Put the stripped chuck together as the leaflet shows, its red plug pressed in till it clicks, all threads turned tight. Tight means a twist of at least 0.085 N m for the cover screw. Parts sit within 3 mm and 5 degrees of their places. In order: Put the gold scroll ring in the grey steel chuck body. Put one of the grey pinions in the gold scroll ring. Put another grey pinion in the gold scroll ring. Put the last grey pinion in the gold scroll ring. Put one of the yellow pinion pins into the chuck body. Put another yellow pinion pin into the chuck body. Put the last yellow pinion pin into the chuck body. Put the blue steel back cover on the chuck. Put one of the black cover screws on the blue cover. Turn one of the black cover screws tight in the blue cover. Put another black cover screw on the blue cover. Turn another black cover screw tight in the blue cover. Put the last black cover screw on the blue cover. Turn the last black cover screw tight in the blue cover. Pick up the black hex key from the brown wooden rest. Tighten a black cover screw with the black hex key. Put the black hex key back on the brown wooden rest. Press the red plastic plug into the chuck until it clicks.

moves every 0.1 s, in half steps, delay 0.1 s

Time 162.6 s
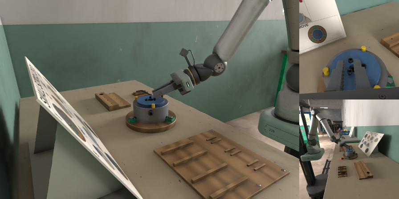C520 R503559426411546494492498600016e607460430

R506498501516492441500
R508498501528480441500
R508500503538460444500e480504514
R508502501542442446500e464510516
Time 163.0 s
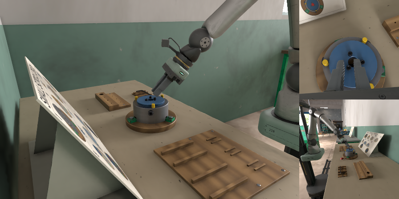C520 R504558426439579498478486597016e613457433

R508500501541428450500
R508500501537418454500
R508502499529412457500
R506502501522410460500
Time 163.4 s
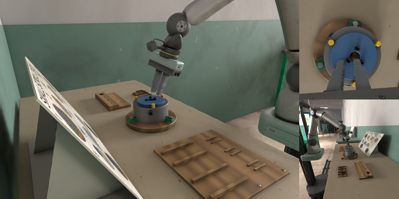C520 R505558426469595499430478568016e604461436

R504500500516408465500
R502500500511406473500
R500500500506406483500
R498502500503404490500
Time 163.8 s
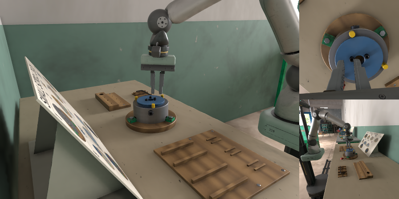C520 R506558426495600500400495503016e592466440

R496502500500402496500
R496502500500402500500
R496504500500402500500
R496506500500402500500
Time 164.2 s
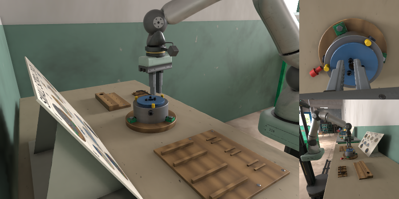C520 R505558426500600500431500428016e589469444

R496506500500402500500
R498506500500410500500
R498508500500424500500
R498512500500446500500
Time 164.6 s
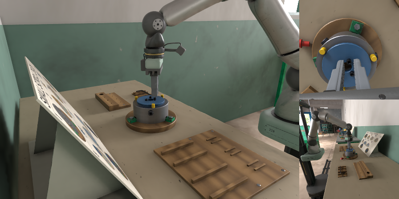C520 R505559426500600500494500400016e587471449

R498520500500474500500
R500522500500492500500
hold
hold
